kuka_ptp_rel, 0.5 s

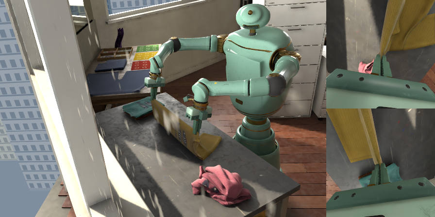R joints 102 39 -97 84 112 -92 -16, 603 -230 964, 20 1 -98, 98 0 20, 4. L joints 102 36 -97 84 112 -93 -14, 602 212 962, 20 1 -98, -98 0 -20, 4. Torso joints 299. Base. Camera 1207 1137 1676, -39 -80 -47, -88 47 -8

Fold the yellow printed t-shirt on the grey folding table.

R: PTP_REL {A1 -1.91, A2 -2.46, A3 0.49, A4 -5.41, A5 -0.37, A6 0.93, A7 -3.30}
R: GRIP(3.8)
L: PTP_REL {A1 -1.92, A2 -2.36, A3 0.48, A4 -5.36, A5 -0.65, A6 1.09, A7 -3.33}
L: GRIP(1.0)
